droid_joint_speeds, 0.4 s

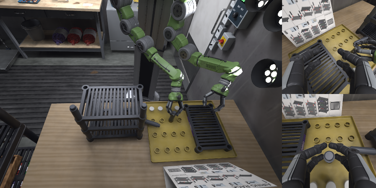R joints -60 28 26 27 126 61 -47, 516 321 120, 67 21 -71, 29 -96 0, 2, tips 18 -12 143, 18 6 142, -18 21 146, -18 -21 146. L joints 57 -10 63 55 80 -114 60, 481 504 236, 67 -22 -71, -32 -95 0, 44, tips 18 30 147, 18 -30 147, -18 -30 147, -18 30 147. Torso joints 831. Base. Camera 1058 175 947, -61 -11 -79, -26 96 7

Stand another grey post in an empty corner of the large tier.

[0.00, -0.08, 0.13, 0.05, 0.01, 0.09, -0.10, 0.81, 0.000, -0.032, 0.015, 0.000, 0.055, 0.021, 0.000, 0.047, 0.021, 0.000, -0.049, 0.021, -0.04, 0.00, 0.02, -0.01, 0.04, -0.05, -0.01, 0.64, 0.000, 0.000, 0.000, 0.000, 0.000, 0.000, 0.000, 0.000, 0.000, 0.000, 0.000, 0.000, 0.000, 0.000, 0.000, 0.000]
